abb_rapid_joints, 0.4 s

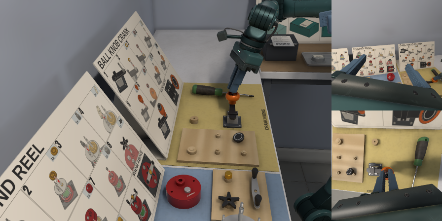R joints 66 63 -63 124 -113 91 61, 439 -260 88, 33 -2 -94, -8 -100 -1, 10. L joints 70 47 -25 124 -119 76 17, 497 167 409, 85 -47 -24, -52 -82 -24, 110. Torso joints 366. Camera 799 538 546, -16 -84 -52, -97 22 -5
T_ROB_R: MoveAbsJ [65.8,62.8,-62.9,124.1,-113.2,90.8,61.4], vmax, fine, tool0;
T_ROB_R: g_MoveTo 9.7;
T_ROB_L: MoveAbsJ [69.9,47.2,-25.2,123.9,-119.1,75.6,16.7], vmax, fine, tool0;
T_ROB_L: g_MoveTo 110.0;
Set_torso [365.6];

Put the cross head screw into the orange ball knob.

T_ROB_R: MoveAbsJ [65.0,62.7,-63.4,123.8,-114.2,89.8,61.3], vmax, fine, tool0;
T_ROB_R: g_MoveTo 7.5;
